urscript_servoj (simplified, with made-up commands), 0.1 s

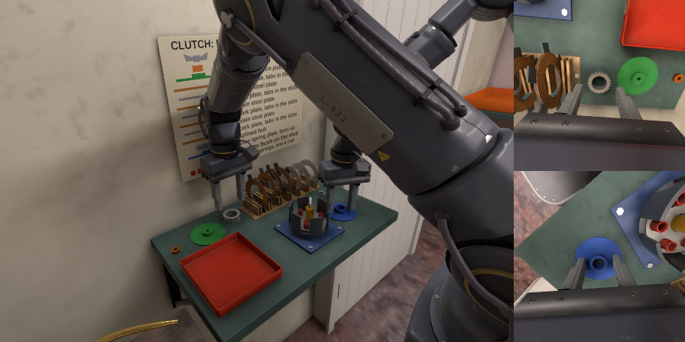R joints -34 55 -5 94 -19 43 68, 438 34 18, 0 0 -100, 36 93 0, 44. L joints 9 45 5 78 -28 58 18, 560 278 56, 0 0 -100, -15 99 0, 53. Torso joints 470. Base. Camera 19 495 408, 79 -43 -43, -49 -87 -4
right: servoj([-0.6002, 0.9659, -0.0906, 1.6425, -0.3354, 0.7494, 1.1799])
right: rq_move(153)
left: servoj([0.1621, 0.7877, 0.0838, 1.3657, -0.4929, 1.0039, 0.3139])
left: rq_move(131)
set_torso([0.470])
set_base([0.000, 0.000, 0.0000])

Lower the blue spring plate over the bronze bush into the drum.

right: servoj([-0.6002, 0.9642, -0.0908, 1.6444, -0.3353, 0.7505, 1.1796])
right: rq_move(246)
set_base([0.000, 0.000, 0.0001])
